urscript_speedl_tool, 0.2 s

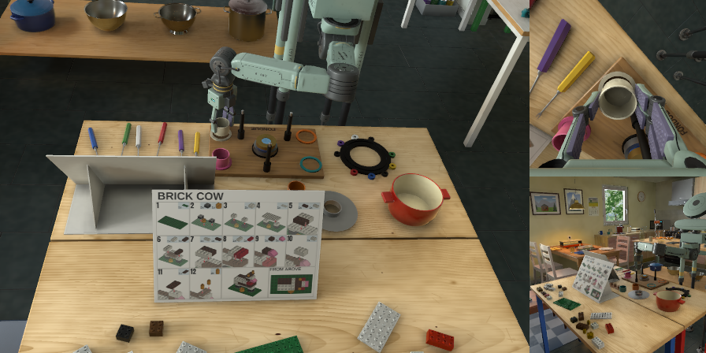R -50 1074 1296, 0 100 0, 67 0 75, 54. Base. Camera 1139, 7 71 70, 100 -9 0

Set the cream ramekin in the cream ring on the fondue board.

speedl(in_tool([0.001, 0.000, 0.010, 0.00, 0.00, 0.00]), a=5)
rq_move(160)
set_base([0.000, 0.000, 0.00])
